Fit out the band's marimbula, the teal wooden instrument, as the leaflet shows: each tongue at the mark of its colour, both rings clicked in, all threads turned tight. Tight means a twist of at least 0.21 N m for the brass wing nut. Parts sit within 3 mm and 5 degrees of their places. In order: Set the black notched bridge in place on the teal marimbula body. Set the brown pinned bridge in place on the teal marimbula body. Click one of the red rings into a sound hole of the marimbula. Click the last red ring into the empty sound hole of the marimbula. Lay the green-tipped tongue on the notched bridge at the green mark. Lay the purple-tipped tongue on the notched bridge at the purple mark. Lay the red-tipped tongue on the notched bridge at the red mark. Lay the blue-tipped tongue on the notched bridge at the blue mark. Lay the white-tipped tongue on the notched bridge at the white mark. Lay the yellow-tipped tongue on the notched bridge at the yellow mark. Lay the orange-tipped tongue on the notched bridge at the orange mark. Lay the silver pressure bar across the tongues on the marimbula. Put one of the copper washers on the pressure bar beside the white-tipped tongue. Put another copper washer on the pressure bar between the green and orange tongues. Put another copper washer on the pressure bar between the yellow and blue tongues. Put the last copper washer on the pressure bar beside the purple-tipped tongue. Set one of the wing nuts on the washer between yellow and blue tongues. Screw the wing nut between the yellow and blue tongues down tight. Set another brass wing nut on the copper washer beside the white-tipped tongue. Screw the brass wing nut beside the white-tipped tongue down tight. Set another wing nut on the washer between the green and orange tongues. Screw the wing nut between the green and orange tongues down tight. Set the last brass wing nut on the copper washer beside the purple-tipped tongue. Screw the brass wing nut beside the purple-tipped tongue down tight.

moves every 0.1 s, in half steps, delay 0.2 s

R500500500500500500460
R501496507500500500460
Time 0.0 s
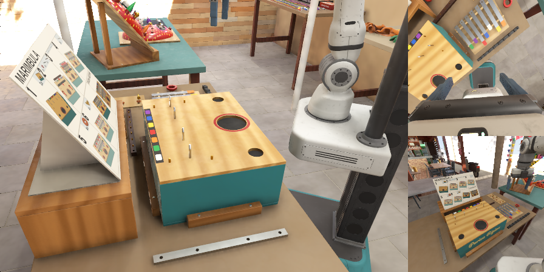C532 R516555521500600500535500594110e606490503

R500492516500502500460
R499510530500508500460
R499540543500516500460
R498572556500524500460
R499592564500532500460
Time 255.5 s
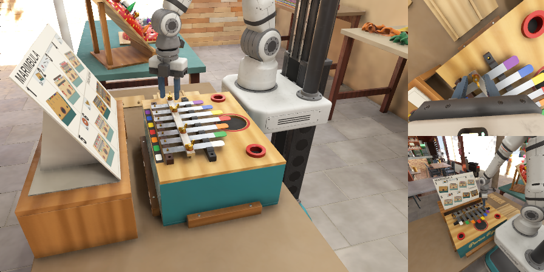C532 R474606478500600500596500472047e527477508

R500488500
R500472500
R503450502
R507432504
R510416506
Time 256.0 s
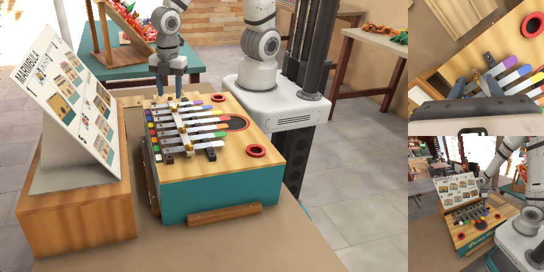C532 R474602478500600500596500472050e530476511

R516406509
R517412510
R516424512
R513444510
R509460508
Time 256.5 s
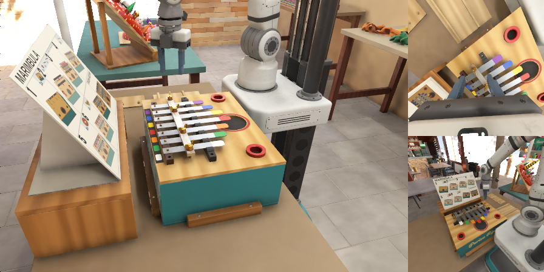C532 R478581479500600500596500472050e546473520

R507476504
hold
hold
hold
hold
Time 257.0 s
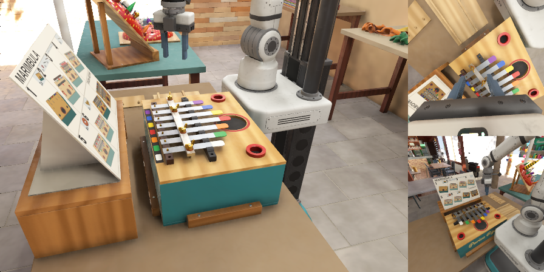C532 R480573481500600500596500472050e550472523

hold
hold
hold
hold
hold
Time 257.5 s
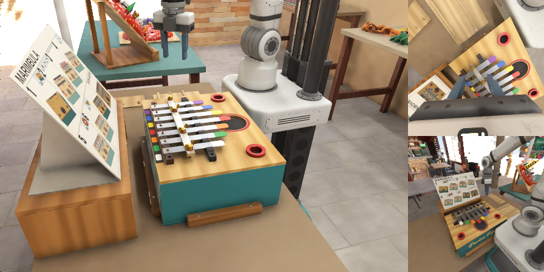C532 R480573481500600501596500472050e550472523

hold
hold
hold
hold
hold
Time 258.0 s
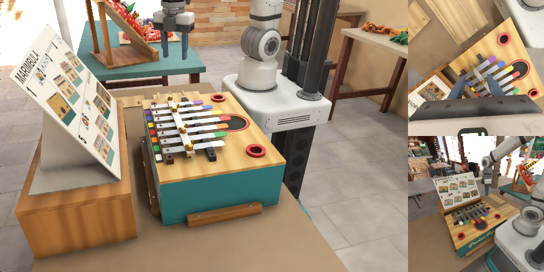C532 R480573481500600501596500472050e550472523

done
